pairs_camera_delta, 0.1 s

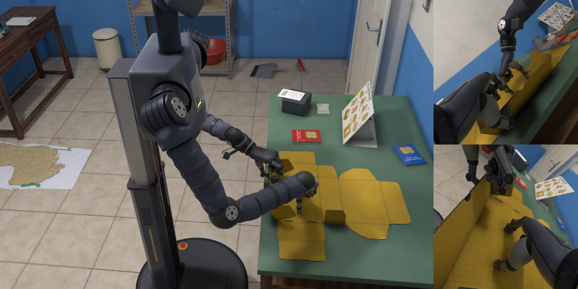R 312 212 1601, 6 79 61, 28 -60 75, 73, tips 15 3 124, 23 91 126, 6 92 125, -9 40 65, -21 39 58. L 221 127 1645, 47 84 28, -68 14 72, 26, tips 15 -19 106, 16 -76 107, 6 -43 74, -10 -40 66, -21 -39 59. Base. Camera 1987, -6 -80 -60

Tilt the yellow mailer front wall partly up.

R: position x=-2 y=+11 z=+5 rotation rx=-0.4 ry=-0.3 rz=+0.3 grip=+2 thumb thumb_x=+0 thumb_y=-1 thumb_z=+0 index index_x=+0 index_y=+1 index_z=+0 middle middle_x=+0 middle_y=+0 middle_z=+0 ring ring_x=+0 ring_y=+0 ring_z=+0 little little_x=+0 little_y=+0 little_z=+0 | L: position x=-19 y=+7 z=+8 rotation rx=-0.1 ry=+0.1 rz=-0.1 grip=+1 thumb thumb_x=+0 thumb_y=+1 thumb_z=-1 index index_x=-1 index_y=+0 index_z=+0 middle middle_x=+0 middle_y=-1 middle_z=+1 ring ring_x=+0 ring_y=+0 ring_z=+0 little little_x=+0 little_y=+0 little_z=+0 | base forward=+0 left=+0 turn_left=+0.0
